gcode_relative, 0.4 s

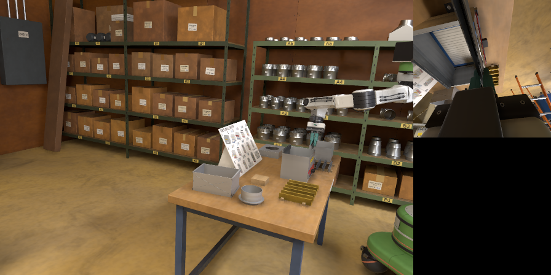R 740 -203 204, 24 24 -94, -70 71 0, 9. Base. Camera 1842 1213 604, -30 -93 -22, -95 30 4

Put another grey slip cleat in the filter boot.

G91 G1 X23.4 Y31.8 Z-14.6 A0.0 B0.0 C0.0 S0.0
